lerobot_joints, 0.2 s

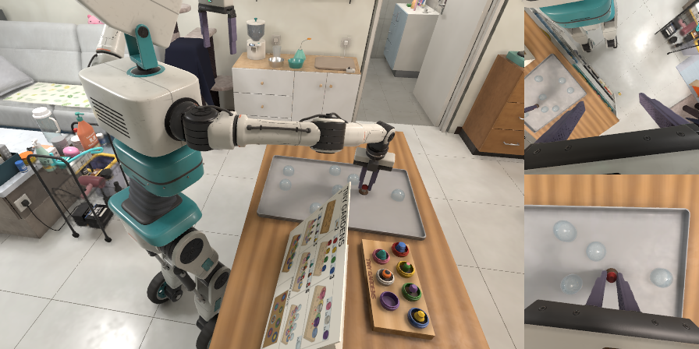R joints 88 54 -114 49 -69 62 -30, 555 -527 39, 13 5 -99, 35 -94 0, 23. L joints 143 15 -114 72 140 -101 51, 432 89 468, 0 0 -100, 0 100 0, 128. Torso joints 388. Base. Camera -345 -760 781, 60 50 -63, 64 -77 0
{"right_j1.pos": 87.6, "right_j2.pos": 54.3, "right_j3.pos": -114.4, "right_j4.pos": 49.4, "right_j5.pos": -69.0, "right_j6.pos": 62.5, "right_j7.pos": -29.9, "right_grip.pos": 18, "left_j1.pos": 143.4, "left_j2.pos": 15.4, "left_j3.pos": -113.5, "left_j4.pos": 72.0, "left_j5.pos": 139.9, "left_j6.pos": -101.5, "left_j7.pos": 50.8, "left_grip.pos": 100, "t1.pos": 388.2, "forward.pos": 0.0, "left.pos": 0.0, "turn_left.pos": 0.0}

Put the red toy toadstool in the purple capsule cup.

{"right_j1.pos": 90.4, "right_j2.pos": 55.6, "right_j3.pos": -114.5, "right_j4.pos": 51.5, "right_j5.pos": -70.2, "right_j6.pos": 64.5, "right_j7.pos": -28.7, "right_grip.pos": 9, "left_j1.pos": 143.4, "left_j2.pos": 15.4, "left_j3.pos": -113.5, "left_j4.pos": 72.1, "left_j5.pos": 139.9, "left_j6.pos": -101.5, "left_j7.pos": 50.8, "left_grip.pos": 100, "t1.pos": 388.2, "forward.pos": 0.0, "left.pos": 0.0, "turn_left.pos": 0.0}
